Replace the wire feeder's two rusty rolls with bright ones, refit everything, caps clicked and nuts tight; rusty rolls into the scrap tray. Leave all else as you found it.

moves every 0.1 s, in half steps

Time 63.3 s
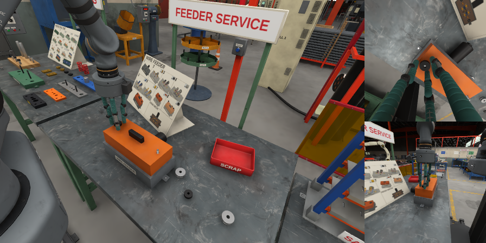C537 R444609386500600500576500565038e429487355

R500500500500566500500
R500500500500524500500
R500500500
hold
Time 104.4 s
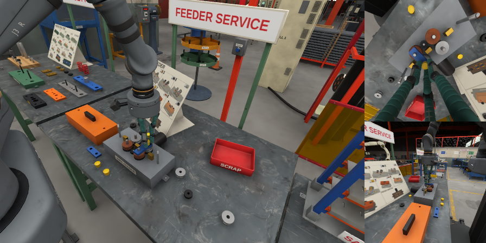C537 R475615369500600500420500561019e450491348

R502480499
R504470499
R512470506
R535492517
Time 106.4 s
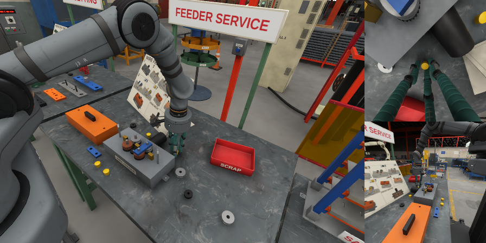C537 R502639381500600500420500561031e475517359

hold
R499488498500500500518
R499466498
R494442495
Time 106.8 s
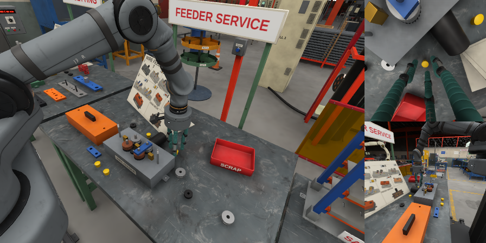C537 R502634381500600500420500561047e474514358

R482424489
R463422477
R445430469
R431438461
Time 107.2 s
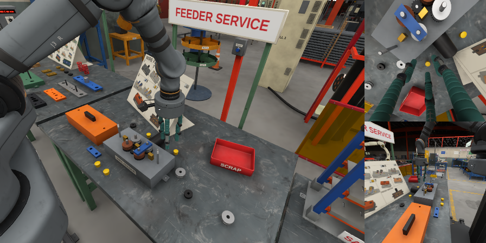C537 R493617375501600501420500561050e465499353

R423448457
R422462456e435458466
R425476456e438466467
R438496464
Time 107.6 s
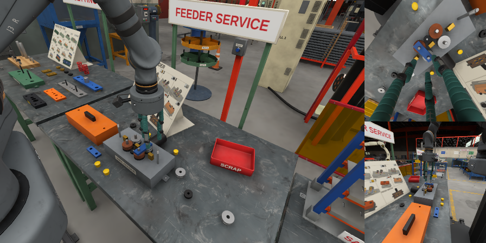C537 R477610366501600501420500561050e450488344

R460520477
R483530490
R496528498
R499522498
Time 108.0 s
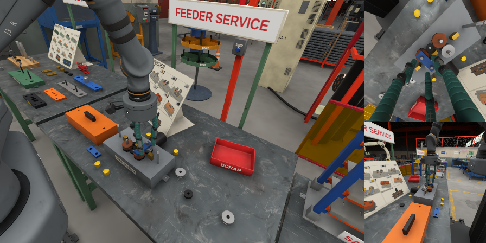C537 R473615364500600500420500561050e449490345

R500520500
R500514500
hold
R500502500
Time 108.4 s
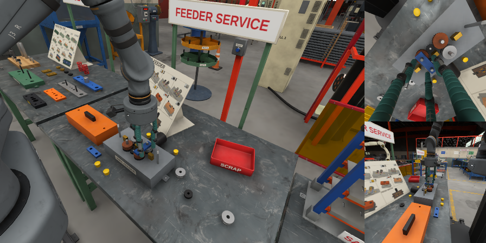C537 R473618364500600500420500561050e451492346

R500500500500500500474
hold
hold
hold
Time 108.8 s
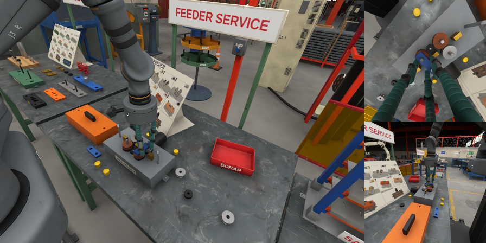C537 R473618364500600500420500561037e451492346

hold
hold
hold
hold
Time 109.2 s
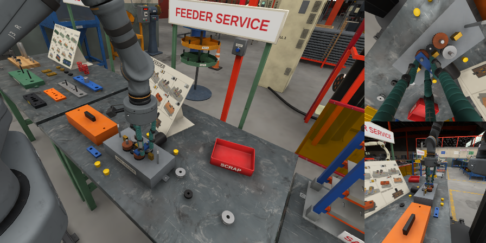C537 R473618364500600500420500561035e451492346

hold
hold
R500492500
R500480500
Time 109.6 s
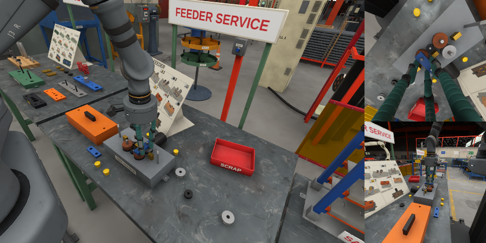C537 R473617364500600500420500561035e450492346

R500468497
R502460493
R515452476
R531450457
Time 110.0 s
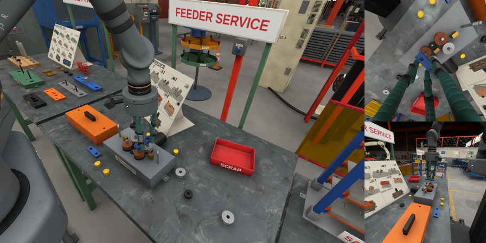C537 R475607361500600501420500560035e447486341

R547460435
R556478421
R556510418
R553538423
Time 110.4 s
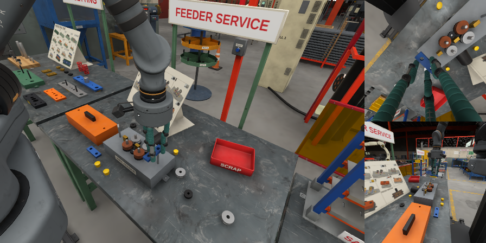C537 R487605344499600501420499561035e454482332

R545564437
R538582447
R534588452
R534588455
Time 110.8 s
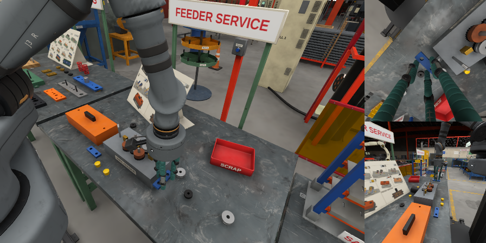C537 R495623332499600501420499561035e471493328

R527582463
R521572472
R511554484
R505538494
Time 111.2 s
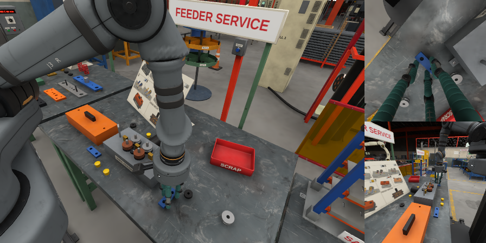C537 R499637327499600501420499561035e483505325

R500520500
hold
hold
R500500500500500500515
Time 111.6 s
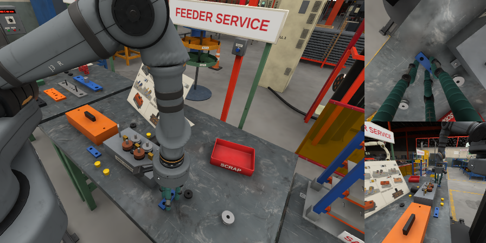C537 R499639327500600500420499560035e484507325

hold
hold
Re484504502
hold
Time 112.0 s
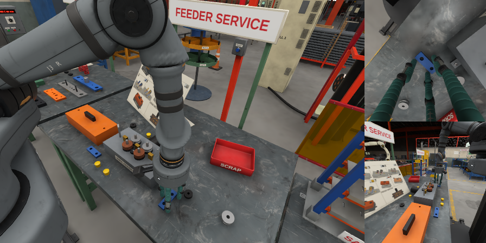C537 R499639327500600500420500560050e484508325

hold
R500488500500500500508e489490498
R500468500500502500500e475476496
R492444506500506500500e467452502
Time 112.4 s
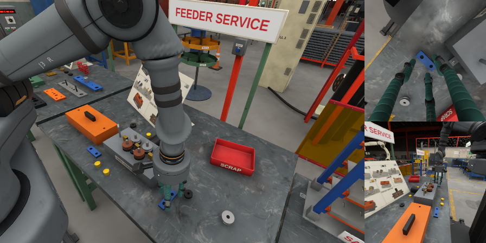C537 R499634327500600500421500561058e480505324

R480428517500512500500e454438509
R469424528500516500500
R455424541500518500500
R445428546498518501500
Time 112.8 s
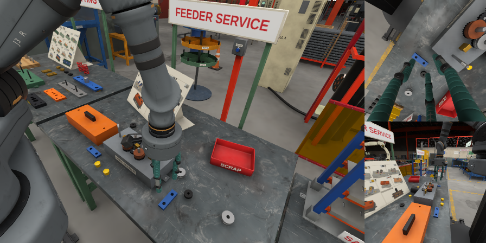C537 R491617334501600500429500571058e468491327

R443432550500520503500
R441440554500520503500
R436444555501518502500
R430462560501518502500
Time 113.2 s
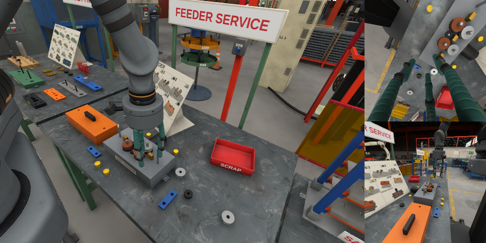C537 R478604346501600500440500580058e450481331

R426492565501520502500
R426516568500520503500
R427526566500518503500
R431528561501516502500
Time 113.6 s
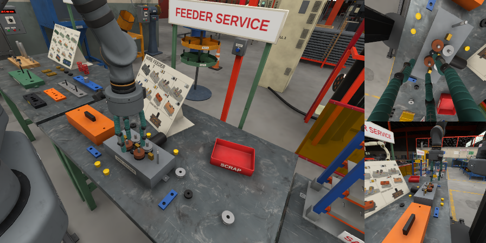C537 R462607360500600499452501588058e440482339

R436530555503516500500
R452532543503514500500
R472536526503510500500e490530523
R490536513501506502500
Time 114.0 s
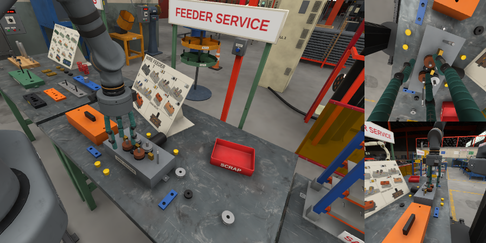C537 R453615368500600500461500592058e435488346

R497532502
R500528500
R501526502
R500520500
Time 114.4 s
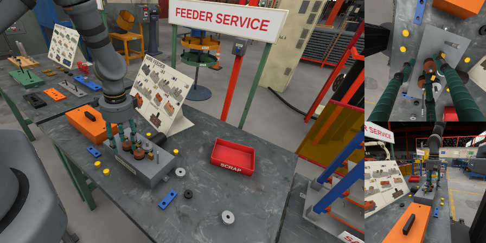C537 R453621368499600500461500592058e437493349

hold
R500500500502500499500
hold
R500500500500500500478
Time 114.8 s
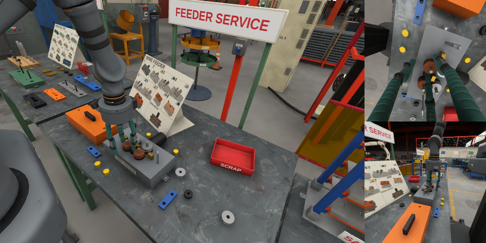C537 R453622368500600500461500592058e438493350

hold
hold
hold
hold
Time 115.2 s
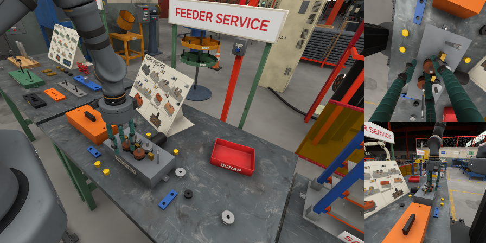C537 R453622368500600500461500592048e438493350

hold
hold
hold
hold
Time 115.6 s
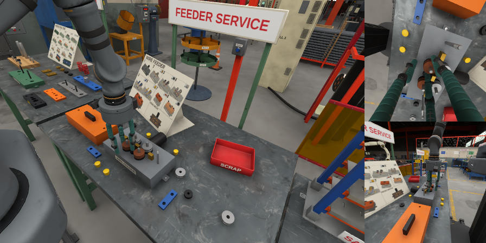C537 R453622368500600500461500592047e438493350

hold
R500488500
R500478500
R499472498
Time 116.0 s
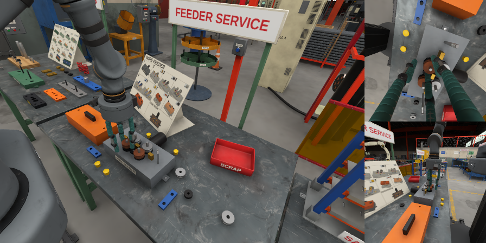C537 R453619368500600500461500592047e437492349

R502470499
R503460500
R510452500
R544462502
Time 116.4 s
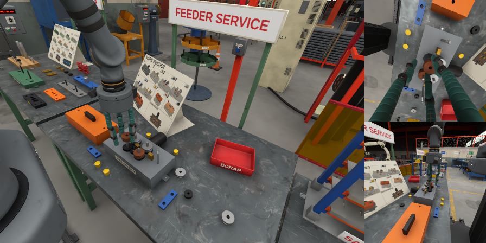C537 R455610368500600500461500592047e434486345

R579482509
R600498513
R607506513
R606510511
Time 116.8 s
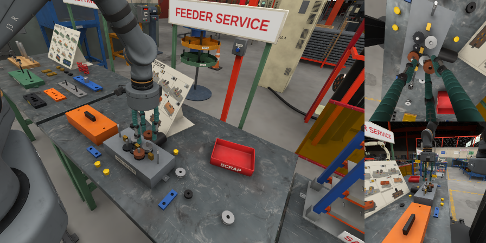C537 R477609370499600499461500592047e447488346

R603510511
R603512511
R604514512
R606516511
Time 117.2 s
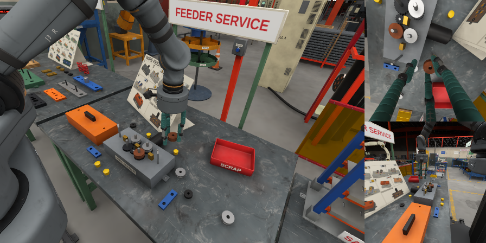C537 R499613373499600499461500592047e464495349

R604514512
R603514511
R603514511e566546501
R604516512
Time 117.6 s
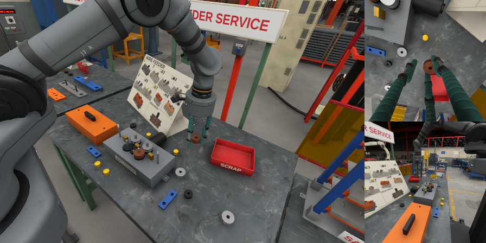C537 R522616375499600499461500592047e481505351

R604514512
R604514512
R603516511
R596516511
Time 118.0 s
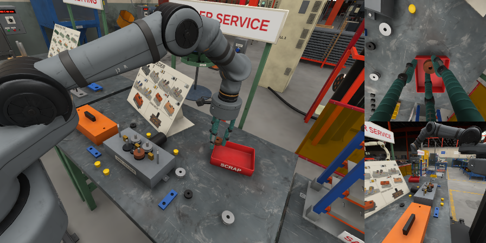C537 R545620378499600499461500592047e498517351

R586518511
R558526507
R529530506
R509520506
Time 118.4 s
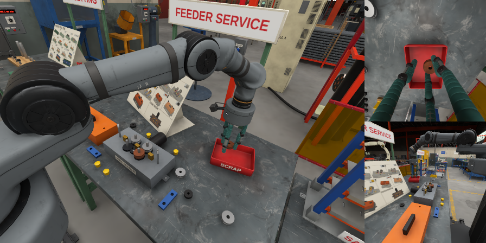C537 R555625379499600500461500592047e509529350

hold
hold
hold
hold
R497516500
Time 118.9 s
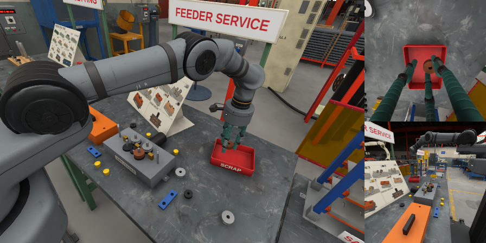C537 R555626379500600500461500592047e509530350

R494534502
R494544502
R498542501
R500534500
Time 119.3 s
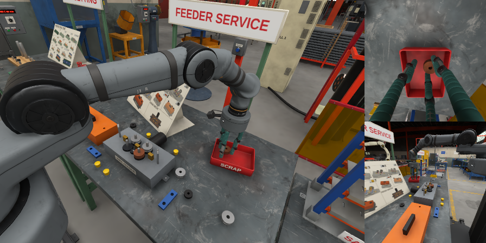C537 R554634379499600500461500592047e509535351

R501524502502502499500
R500512500
hold
hold
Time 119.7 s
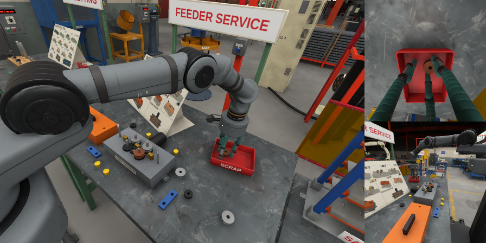C537 R554638379500600500462500593047e509538351

R500500500500500500511
hold
hold
hold
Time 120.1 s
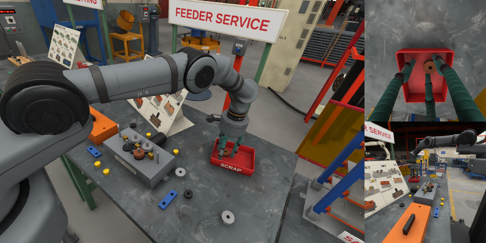C537 R554638379500600500462500593058e509538351

R500496500
R500476500
R499456498500496500500
R492442496500486500500
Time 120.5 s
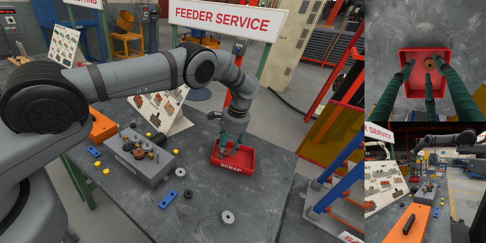C537 R554633379500600501461499592058e509534351

R482440489498472501500
R463460477498458501500
R447488465497448500500e461446494
R436502461497444500500e457450492
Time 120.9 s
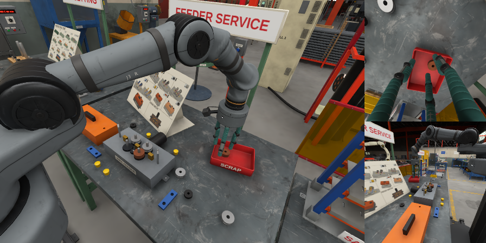C537 R547624375500600501436500577058e503520349

R433504460498444501500e459456488
R436504458498444501500
R436506458498444501500
R437506459498444501500
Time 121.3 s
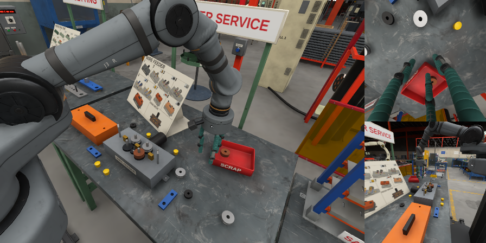C537 R533625366501600501410500543058e494510346

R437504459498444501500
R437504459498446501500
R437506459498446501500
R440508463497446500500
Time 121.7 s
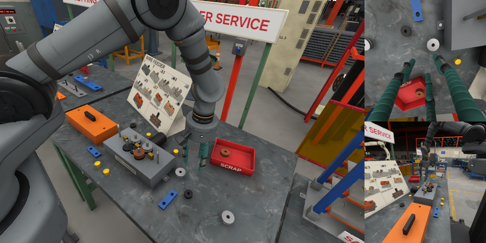C537 R519626357501600501400501502058e488503343

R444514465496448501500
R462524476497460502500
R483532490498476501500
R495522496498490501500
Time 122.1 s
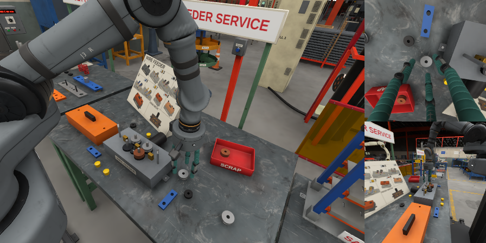C537 R511631352501600500404501471058e487504342

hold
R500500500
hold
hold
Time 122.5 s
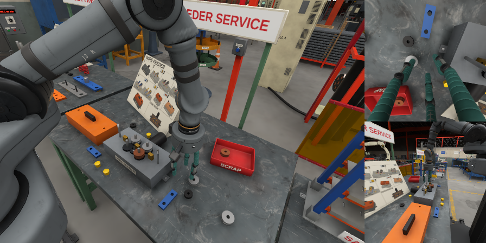C537 R511632351500600500405500470058e487504342

hold
R516494488
R535486477
R548484467
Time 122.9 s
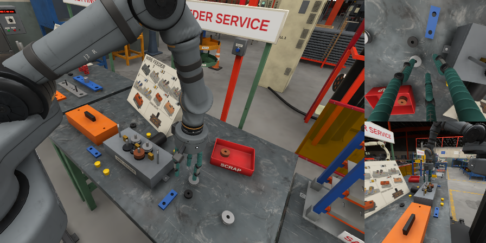C537 R514631349500600500404500471058e489504340

R551488467
R537504475
R519520486
R509518496
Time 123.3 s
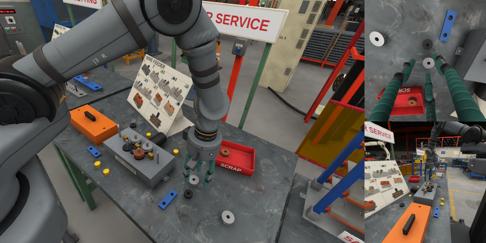C537 R522631344500600500404500470058e495505336

hold
hold
hold
R502514499
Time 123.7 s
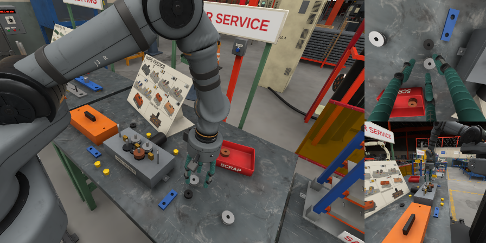C537 R522632344500600500404500471058e496506336

R502528499
R502530499
R502524499
R500514500
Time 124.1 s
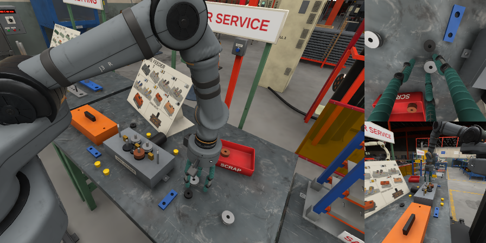C537 R523638343500600500404500471058e498511336

hold
hold
R500500500500500500478
hold
